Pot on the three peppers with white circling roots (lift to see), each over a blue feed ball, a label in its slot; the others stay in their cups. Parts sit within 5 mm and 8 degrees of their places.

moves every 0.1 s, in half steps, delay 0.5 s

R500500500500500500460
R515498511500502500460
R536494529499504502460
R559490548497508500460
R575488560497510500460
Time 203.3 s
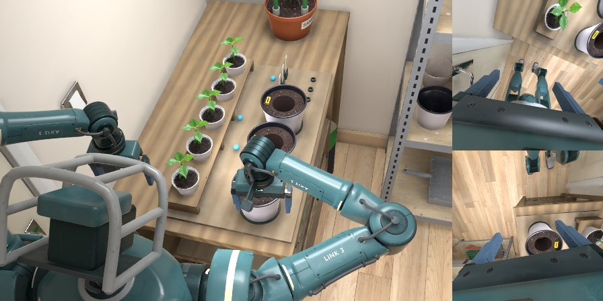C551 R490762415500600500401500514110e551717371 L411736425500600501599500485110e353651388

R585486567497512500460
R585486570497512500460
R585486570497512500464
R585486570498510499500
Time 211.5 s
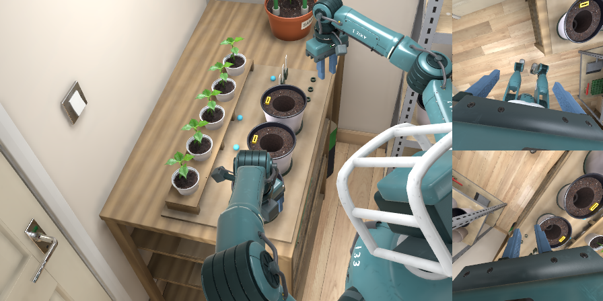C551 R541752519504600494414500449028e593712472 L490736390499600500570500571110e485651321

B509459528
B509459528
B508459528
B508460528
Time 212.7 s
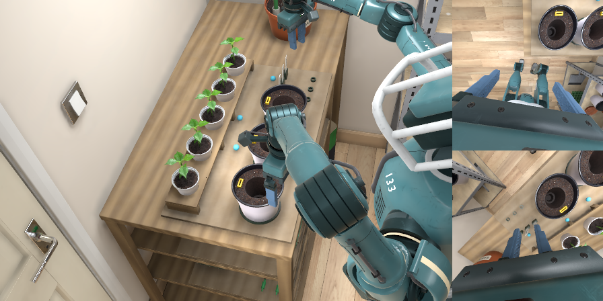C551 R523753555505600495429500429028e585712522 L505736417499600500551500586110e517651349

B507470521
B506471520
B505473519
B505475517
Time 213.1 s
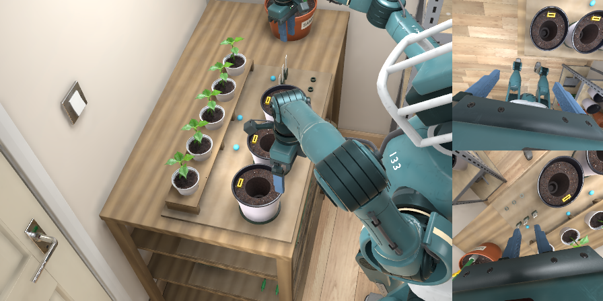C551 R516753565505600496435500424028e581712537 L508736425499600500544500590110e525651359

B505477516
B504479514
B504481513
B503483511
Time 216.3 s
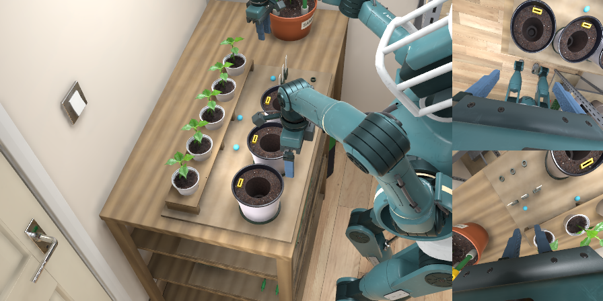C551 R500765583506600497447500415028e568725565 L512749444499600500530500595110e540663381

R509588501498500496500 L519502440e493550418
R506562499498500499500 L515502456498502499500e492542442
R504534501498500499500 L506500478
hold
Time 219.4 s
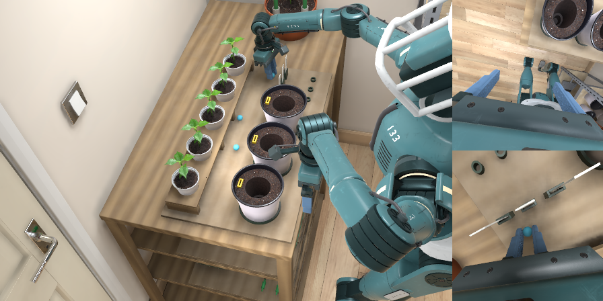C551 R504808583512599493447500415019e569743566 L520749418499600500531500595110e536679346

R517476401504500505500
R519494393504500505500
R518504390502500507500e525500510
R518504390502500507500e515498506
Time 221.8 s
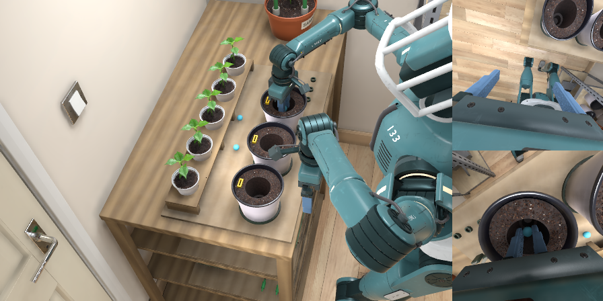C551 R511798529500600500447500415019e575739569 L520749418499600500531500595110e536679346

R500500500
R500500500500500500504
hold
R500500500
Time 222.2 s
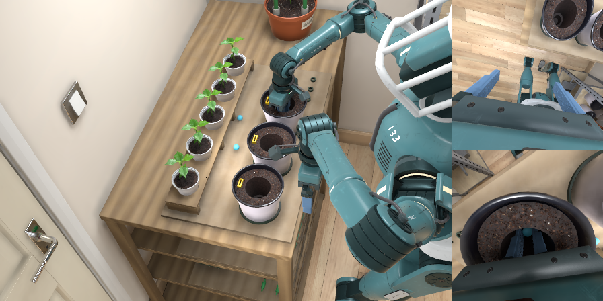C551 R511805529500600500447500415019e574742568 L520749418499600500531500595110e536679346

hold
hold
hold
hold
R500470500
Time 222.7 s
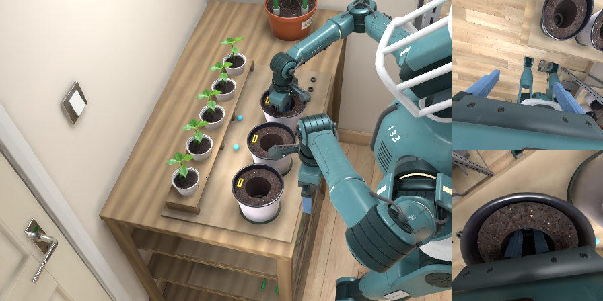C551 R511805528500600500447500415023e575742568 L520749418499600500531500595110e536679346

R500436500
R497408500
R490400503500496503505
R463414510502486507500e483462493 Le498500499
R435442517505474511500e472470487
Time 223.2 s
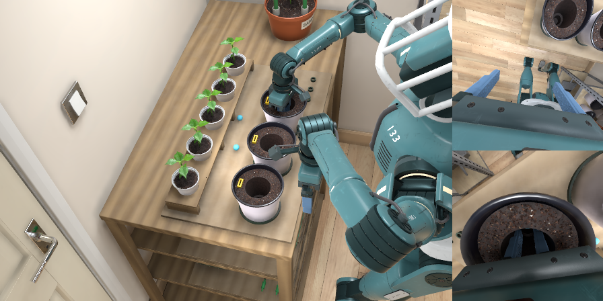C551 R511805528500600500447500415023e575742568 L520749418499600500531500595110e536679346

R416470523507468515500
R411492527507466518500
R408514527507466518500
R411534524505468516500
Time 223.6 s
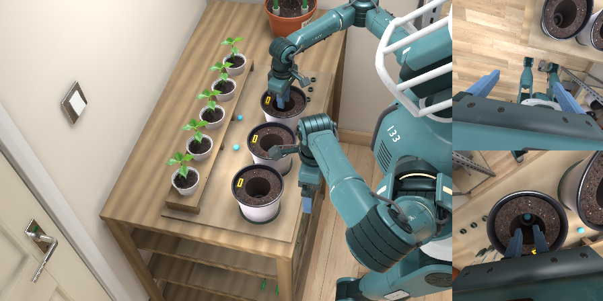C551 R510788529499600500448500415025e575736569 L520749418499600500531500595110e536679346

R428564517503478512500
R449588512502488507500
R470588508502494504500
R482572504
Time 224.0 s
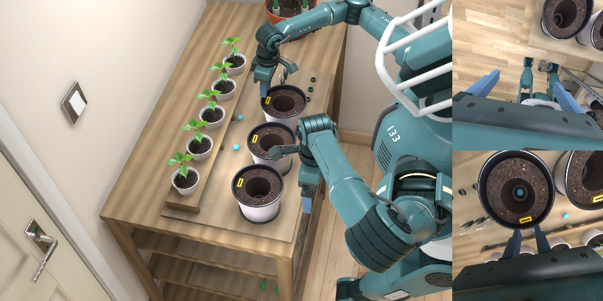C551 R494780533489599503467499406028e568732565 L520749418499600500531500595110e536679346

R493540502
hold
hold
hold
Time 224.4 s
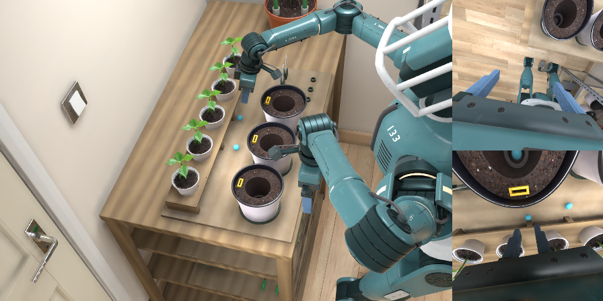C551 R479791537480598503483500401028e561737561 L520749418499600500531500595110e536679346

hold
R496522499
R490542500
R488552499
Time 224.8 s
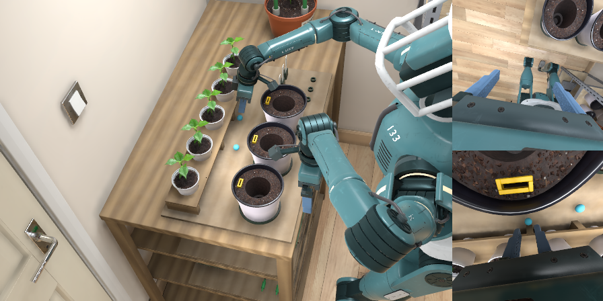C551 R477801538479598503485500401028e560741560 L520749418499600500531500595110e536679346

R488546499
R490540500
R493530502
R497518500500502500500
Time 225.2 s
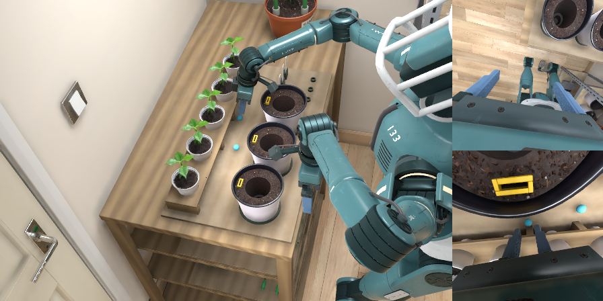C551 R476804537479598503484500401028e559742560 L520749418499600500531500595110e536679346

hold
R500500500500500500500
R500498500500500500489
hold
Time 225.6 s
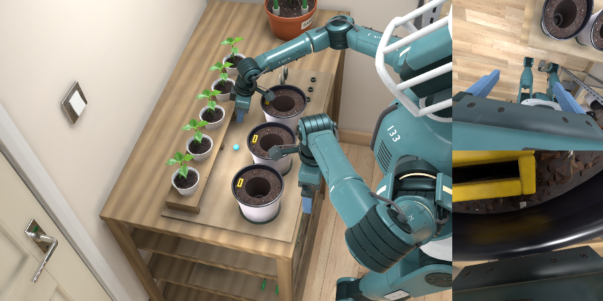C551 R474813538479598503484500401028e557746557 L520749418499600500531500595110e536679346

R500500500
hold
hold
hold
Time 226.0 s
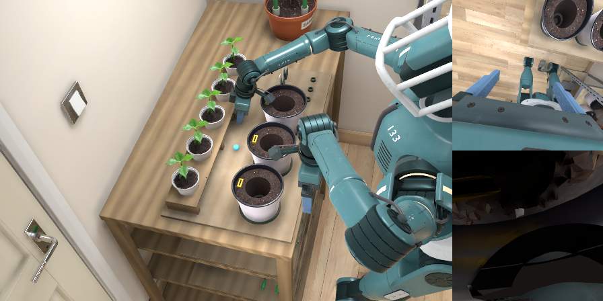C551 R474814538480598503484500401028e556748556 L520749418499600500531500595110e536679346

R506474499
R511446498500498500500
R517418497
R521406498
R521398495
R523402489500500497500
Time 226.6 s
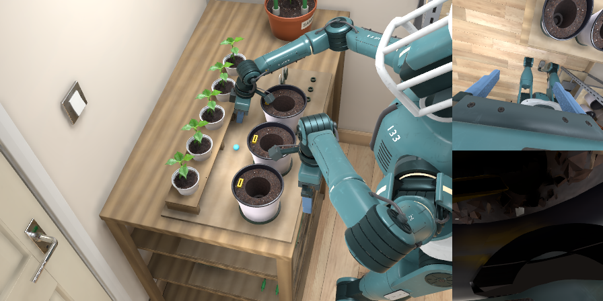C551 R474814538479598503484500401019e557747556 L520749418499600500531500595110e536679346

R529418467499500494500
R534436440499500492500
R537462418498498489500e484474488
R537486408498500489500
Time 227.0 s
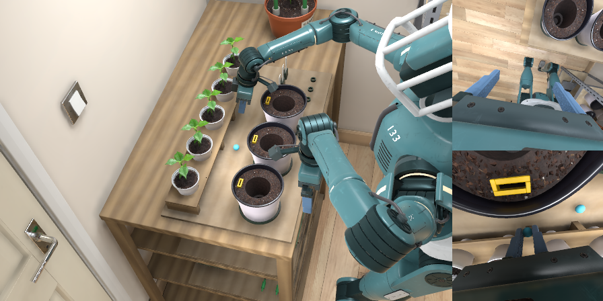C551 R477799537479598503484500401020e560741560 L520749418499600500531500595110e536679346

R536500403497500488500
R536502400498500486500
R536500400498500486500
R536504403499500487500
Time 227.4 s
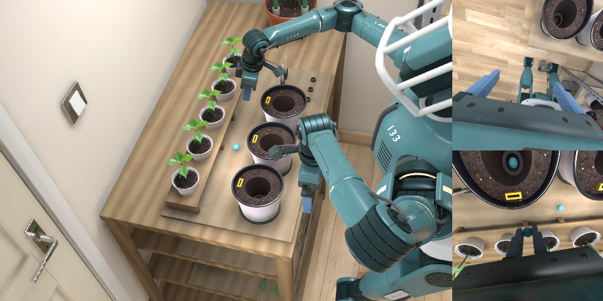C551 R483781530482598503484500401019e561734561 L520749418499600500531500595110e536679346

R533520410498500489500
R528538424497500490500
R517548453
R506548482
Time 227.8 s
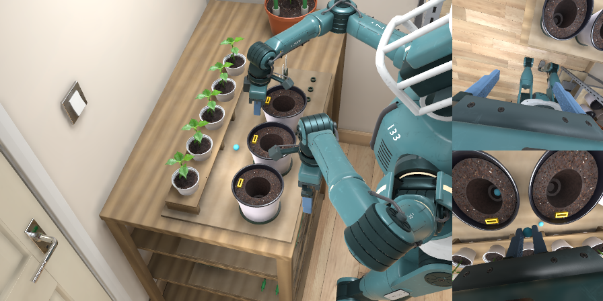C551 R491779510491600501485500401019e555731556 L520749418499600500531501595110e536678346

R501532498498500499500
hold
hold
hold
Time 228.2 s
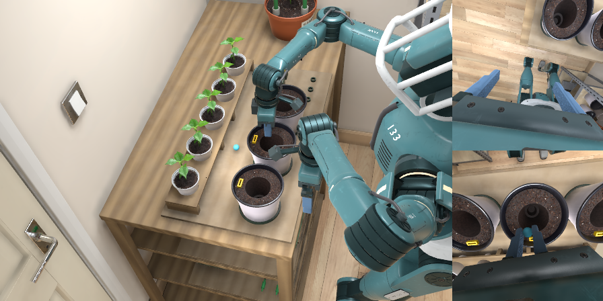C551 R498783491499600500484500401019e547733549 L520749418499600500531500595110e536678346

hold
R500520500
R501542498
R501554498
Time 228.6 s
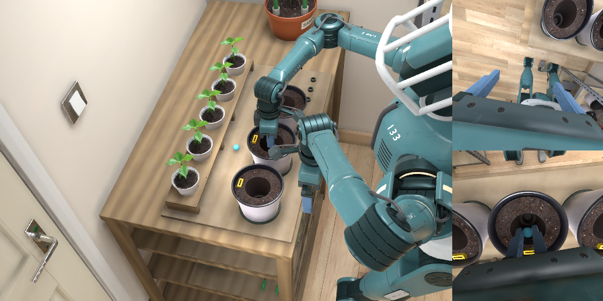C551 R499790489500600499484499401019e546737548 L520749418499600500531500595110e536678346

R498550499
R500544500
R500536500
R500522500
hold
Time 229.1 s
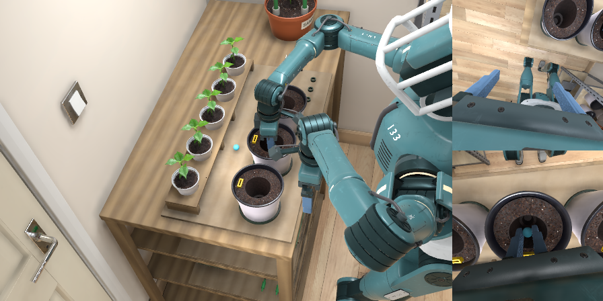C551 R499794489500600499484499401019e547739548 L520749418499600500531500595110e536678346

hold
hold
R500498500500500500504
hold
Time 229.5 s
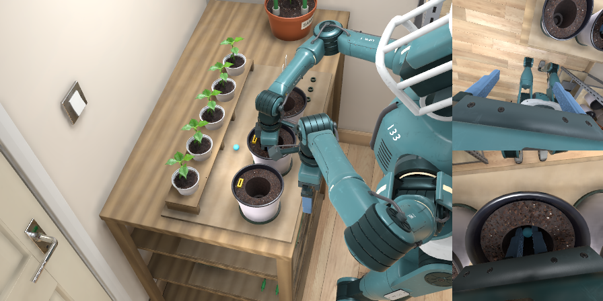C551 R499804489500600499484499401019e547743547 L520749418499600500531500595110e536678346

hold
hold
hold
hold
hold
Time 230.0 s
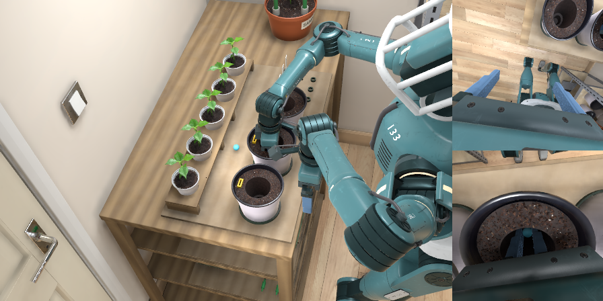C551 R499805489500600499484499401019e547744547 L520749418499600500531500595110e536678346

R500472500
R500442500
R500414500
R496404505500504500505
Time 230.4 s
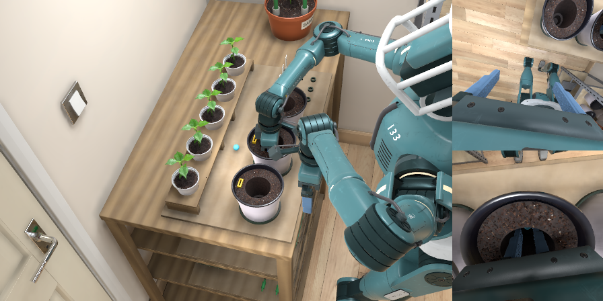C551 R499804489500600499484499401023e547744547 L520749418499600500531500595110e536678346

R477414515501524498500
R456434527501544498500
R441464534500556500500
R435486539500560500500
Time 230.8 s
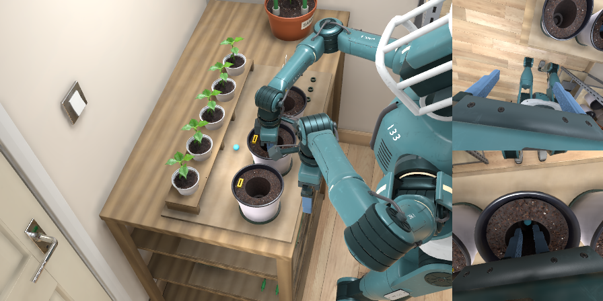C551 R499797489500600499484499401023e547741548 L520749418499600500531500595110e536678346

R433496541500562500500
R433500541502562501500
R435516539502562501500
R438536537502558501500
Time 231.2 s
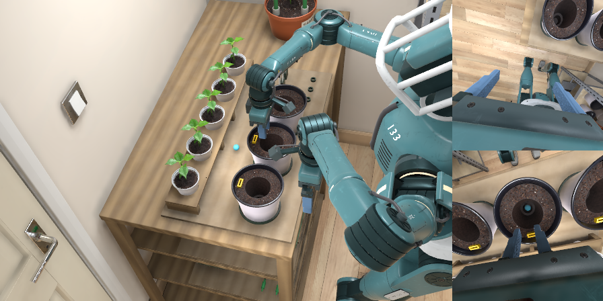C551 R492780493500600500464500407028e545733547 L520749418499600500531500595110e536678346

R457568525500540500500
R478590514500520500500
R492586504
R499564502502502501500
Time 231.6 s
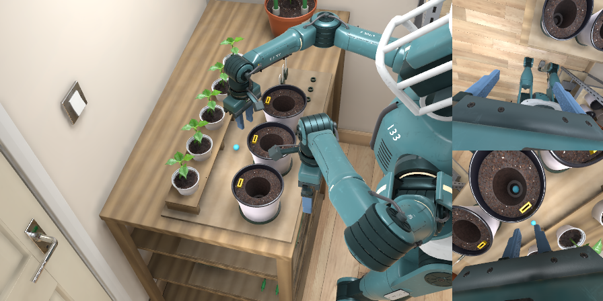C551 R478779501500600500426500432028e542731543 L520749418499600500531501595110e536678346

R500534500
R500512500
hold
hold
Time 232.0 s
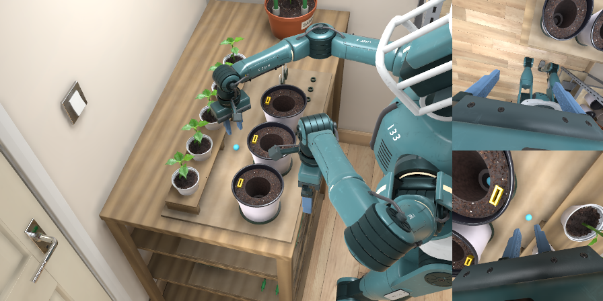C551 R471794506501600500412501453028e539737537 L520749418499600500531501595110e536678346

hold
R500520497
R500542497499500502500
R500552497
R498546499
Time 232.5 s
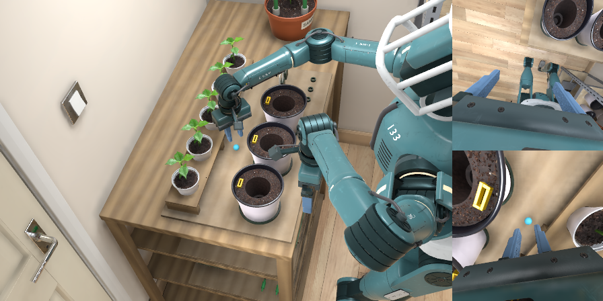C551 R470801506500600500412501453028e539741537 L520749418499600500531500595110e536678346

R498538499
R500532500
R500518500
hold
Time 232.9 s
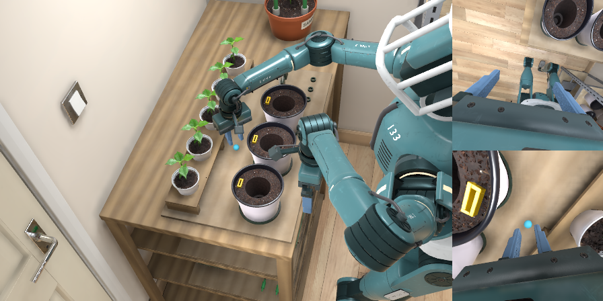C551 R470806505500600500412500453028e539743536 L520749418499600500531500595110e536678346

R500500500
R500500500500500500489
hold
hold
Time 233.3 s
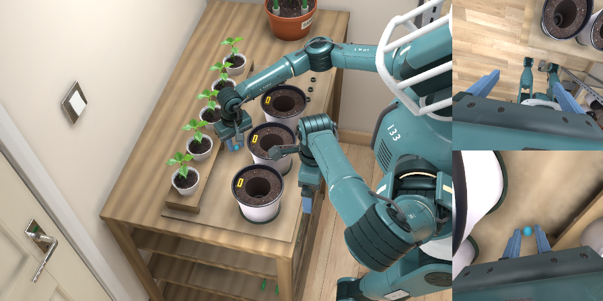C551 R470814505500600500412500453028e539747535 L520749418499600500531500595110e536678346

hold
hold
hold
R500470500
R500438500
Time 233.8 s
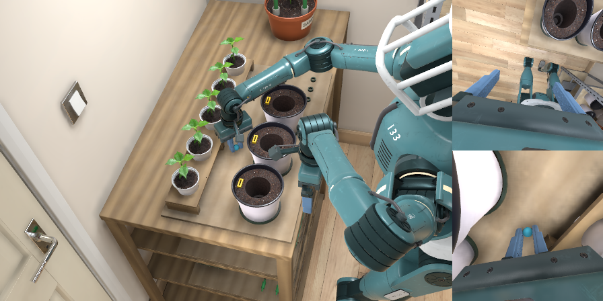C551 R470814505500600500412500453019e539747535 L520749418499600500531500595110e536678346

R500408500
R501396498
R502390494500502500500
R505394484500506500500
R514418453500518500500
R523448420501532498500
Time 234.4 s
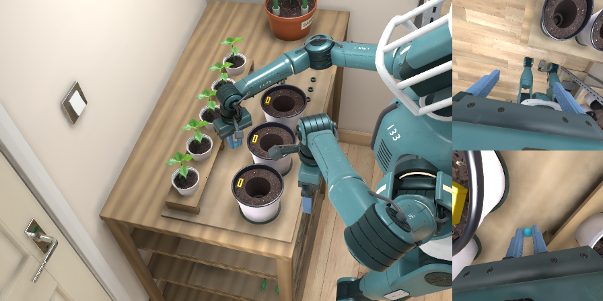C551 R470808505500600500412500453019e539744536 L520749418499600500531500595110e536678346

R529476400500540497500e485484469
R529494395498542499500e483490463 Le504506498
R531502394500544500500
R531504394500544500500
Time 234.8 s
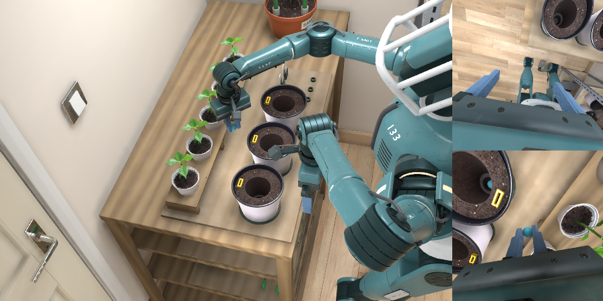C551 R471786504499600500411499455019e539734537 L520749418499600500531500595110e536678346

R531502389500544500500
R531506394500544500500
R529518400500542500500
R524534413498536499500
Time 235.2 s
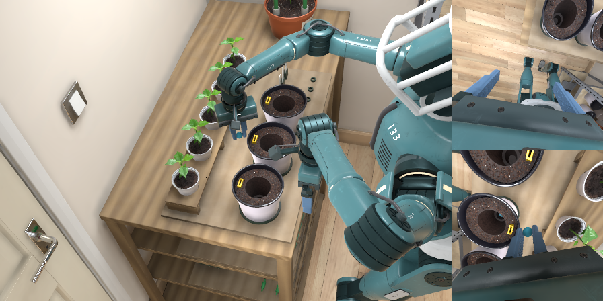C551 R476779485500600500402500480019e536730531 L520749418499600500531500595110e536678346

R516548445498522499500
R506552478500510500500
R501536496
R500514500
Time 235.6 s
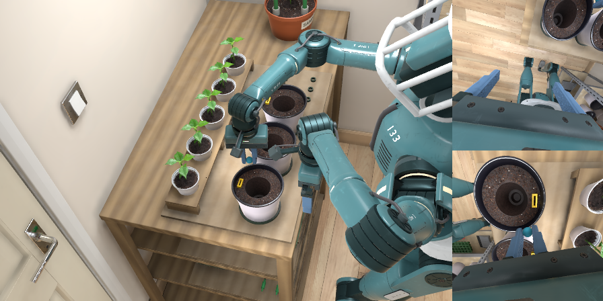C551 R483779462500600500401500512019e531729520 L520749418499600500531500595110e536679346

hold
hold
hold
R500520500
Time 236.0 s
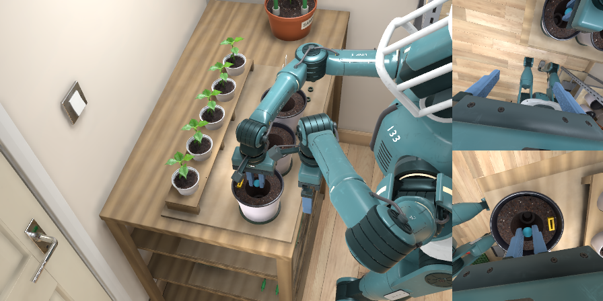C551 R486788449500600500404500529019e529734512 L520749418499600500531500595110e536679346

R500542500
R500554500
R501552498
R501544498
R500536500
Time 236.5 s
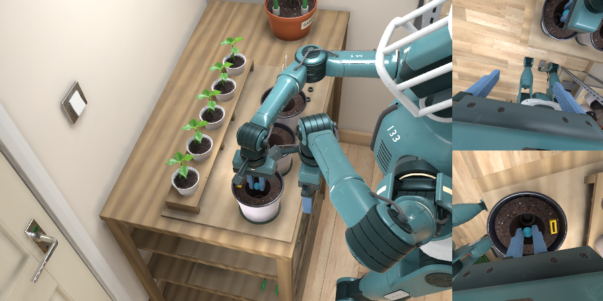C551 R486790449500600500404500529019e529735512 L520749418499600500531500595110e536679346

R500520500
hold
hold
hold
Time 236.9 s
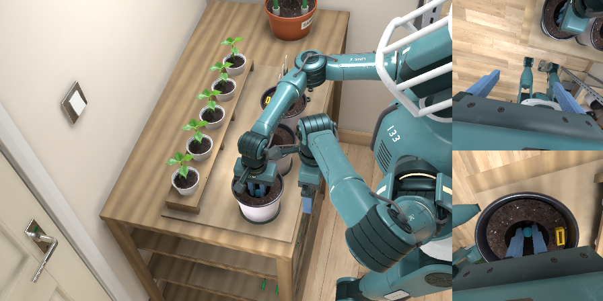C551 R486800449500600500404500529019e529740511 L520749418499600500531500595110e536679346

R500500500500500500504
hold
hold
hold
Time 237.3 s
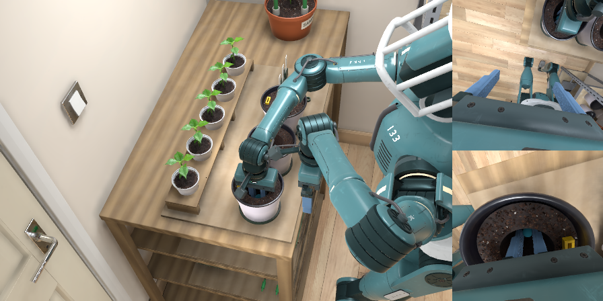C551 R487805449500600500404500529019e529742511 L520749418499600500531500595110e536679346

hold
hold
R500468500
R500436500
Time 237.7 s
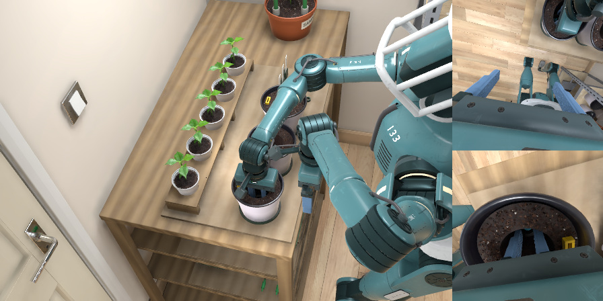C551 R487805449500600500404500529023e529742511 L520749418499600500531500595110e536679346

R497408500498502503500
R493400502495508506495
R478414506488524516500
R463444510483540527500
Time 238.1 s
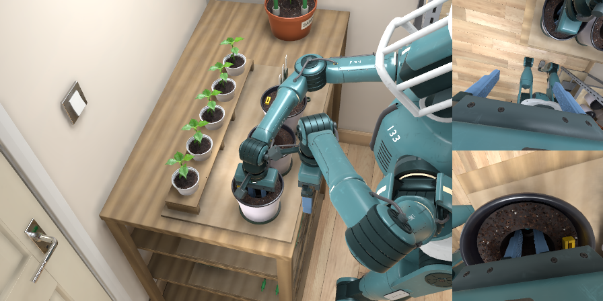C551 R487804449500600500404500529023e529742511 L520749418499600500531500595110e536679346

R453470513478550534500
R453486513477552535500
R452494515476550537500
R452496515477550538500
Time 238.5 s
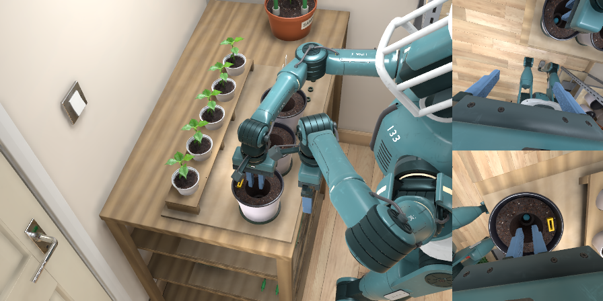C551 R485785449496600498406497533018e529734513 L520749418499600500531500595110e536679346

R454496516477550535500
R454494516477550535500
R453494520477552535500
R453496520477552535500
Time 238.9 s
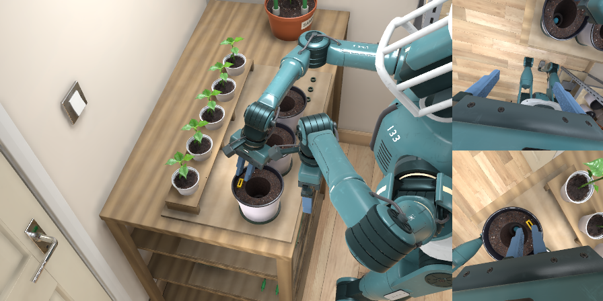C551 R476779452470595488426484565018e532731522 L520749418499600500531500595110e536679346

R450498521477550535500
R444502523478550536500
R432516525480546535500
R422530525482540529500
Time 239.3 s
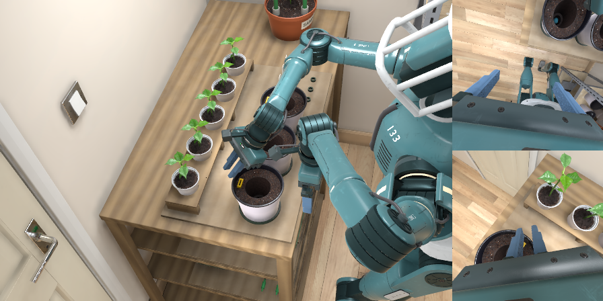C551 R466778456442581490459482589018e534734528 L520749418499600500531500595110e536679346

R428536517490524517500 L500500500
R446534510497508508500
R471522506
R490508503500500500500
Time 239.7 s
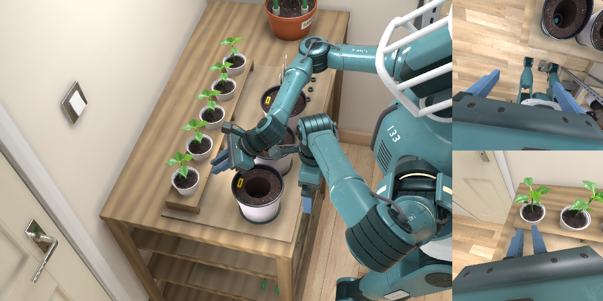C551 R455778460422562503498493600018e534740526 L520749418499600500531500595110e536679346

R498500499
hold
hold
hold
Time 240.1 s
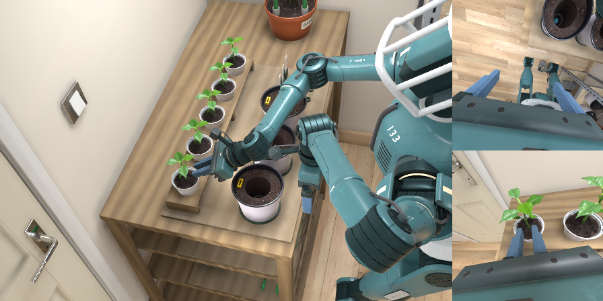C551 R441785463417554511513500599018e532747519 L520749418499600500531500595110e536679346

hold
R500500503 B500501500
R501500506 B499503500
R501500508 B499504500
R500500510 B499505500
R499500514 B499506500
R501500518 B498508500
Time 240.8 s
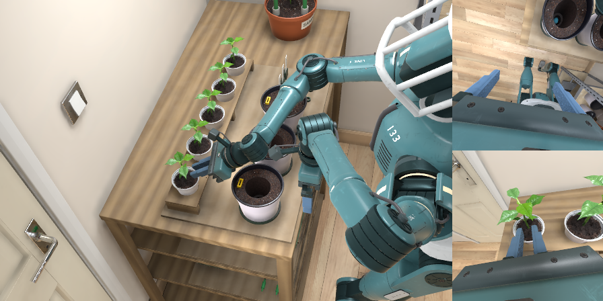C551 R441785463417554511513500599018e532748518 L520749418499600500531500595110e536679346

R503500517 B498509500
R501500518 B498510501
R501500523 B497510501
R503500527 B497511500
